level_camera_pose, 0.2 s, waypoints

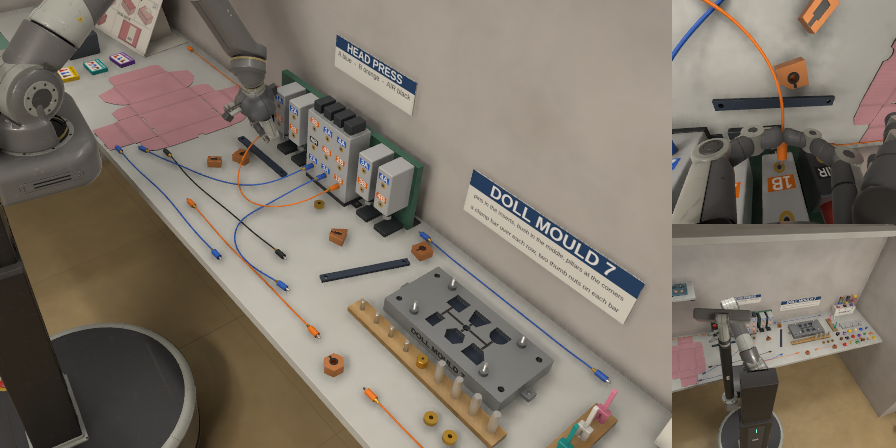R -144 1022 1536, 8 95 29, -63 -18 76, 0, tips 0 -13 159, 30 125 156, 0 8 161, -30 125 156. Base. Camera 1107, 4 66 75, 100 -6 0
R464756634508595529437482576000t500500500i500500500m500500500r500500500 B500500500

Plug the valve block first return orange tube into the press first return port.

R466756635509596528439483577000t500512493m500480487
